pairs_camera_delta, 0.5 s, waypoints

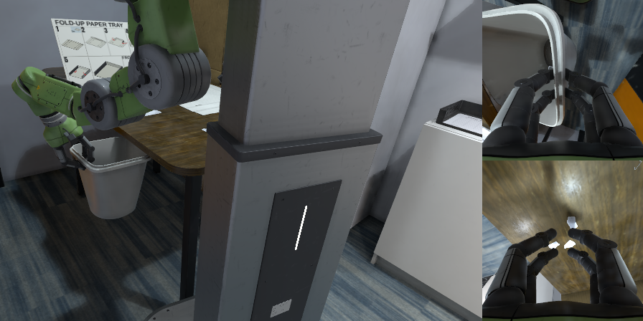R 7 -173 1153, -2 87 49, -38 -46 81, 16, tips 19 -16 146, 18 16 146, -18 16 146, -18 -16 146. L -471 7 961, 14 75 64, -72 52 -46, 0, tips 18 4 145, 18 -9 146, -18 -7 146, -18 5 146. Base. Camera 1182, 12 -89 -44

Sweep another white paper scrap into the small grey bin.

R: position x=+52 y=-7 z=+20 rotation rx=+0.4 ry=-1.4 rz=-1.6 grip=-1 thumb thumb_x=+0 thumb_y=+0 thumb_z=+0 index index_x=+0 index_y=+0 index_z=+0 middle middle_x=+0 middle_y=+0 middle_z=+0 ring ring_x=+0 ring_y=+0 ring_z=+0 | L: position x=+0 y=+0 z=+0 rotation rx=+0.2 ry=+0.2 rz=-0.3 thumb thumb_x=+0 thumb_y=-29 thumb_z=-20 index index_x=+0 index_y=+43 index_z=-36 middle middle_x=+0 middle_y=+45 middle_z=-38 ring ring_x=+0 ring_y=-37 ring_z=-25 | base forward=+0 left=+0 turn_left=+0.0
